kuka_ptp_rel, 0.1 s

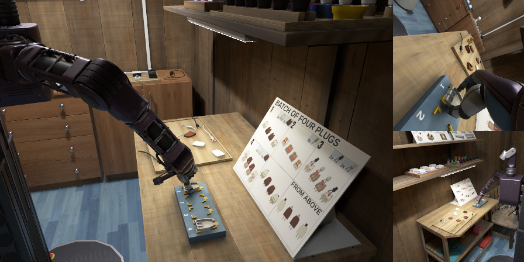R joints 90 56 -148 77 -165 -30 -155, 475 -322 40, 35 -4 -94, 13 99 1, 20, tips 13 16 105, 13 61 105, 5 37 57, -8 34 51, -18 34 46. Torso joints 735. Base. Camera 217 -1042 587, 33 84 -42, 93 -38 -2

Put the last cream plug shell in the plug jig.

PTP_REL {A1 -1.45, A2 -1.40, A3 0.05, A4 -2.59, A5 -0.10, A6 -2.00, A7 1.60}
GRIP(5.1)
SET_torso({t1 5.8})
